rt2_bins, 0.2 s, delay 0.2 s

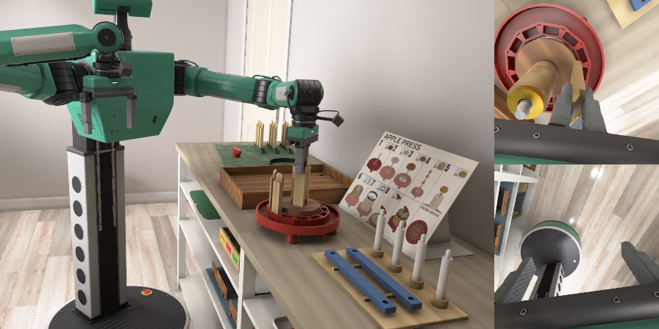R 463 -329 321, 0 0 -100, 0 -100 0, 110. L 765 74 204, 2 0 -100, 18 -98 0, 13. Base. Camera 1413 -971 530, -61 75 -26, 77 64 5

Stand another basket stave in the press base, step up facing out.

0 128 128 128 128 128 128 0 127 126 120 128 128 129 255 128 128 128
